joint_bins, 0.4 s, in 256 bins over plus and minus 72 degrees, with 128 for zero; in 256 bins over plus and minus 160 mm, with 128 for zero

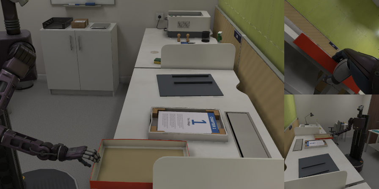R joints -44 24 32 97 21 12 19, 280 -491 15, 64 -27 -72, 66 -29 70, 45, tips 13 11 105, 18 68 106, 3 68 105, -10 68 102, -23 71 92. Torso joints 642. Base. Camera 97 -1535 812, 33 84 -42, 93 -37 -1

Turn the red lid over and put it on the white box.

133 127 126 119 126 142 127 110 128 132 128 128 124 128 128 124 128 128 124 128 128 128 128 128 128 128 128
